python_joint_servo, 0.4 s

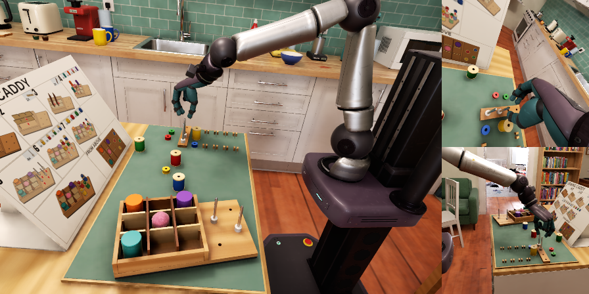R joints 45 17 39 99 -44 42 56, 555 -149 959, 0 0 -100, 78 -63 0, 22, tips 15 29 125, 24 66 125, 6 66 125, -10 40 66, -21 39 59. Torso joints 546. Base. Camera 551 626 1310, -13 -84 -52, -99 10 10
arm.servo_j([0.793, 0.295, 0.688, 1.726, -0.766, 0.726, 0.972])
arm.gripper.move(0.022)
arm.move_thumb(0.015, 0.029, 0.125)
arm.move_index(0.024, 0.066, 0.125)
arm.move_middle(0.006, 0.066, 0.125)
arm.move_ring(-0.010, 0.040, 0.066)
arm.move_little(-0.021, 0.039, 0.059)
torso.move(0.546)
base.move(0.000, 0.000, 0.000)

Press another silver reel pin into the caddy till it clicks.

arm.servo_j([0.761, 0.322, 0.657, 1.757, -0.824, 0.686, 1.036])
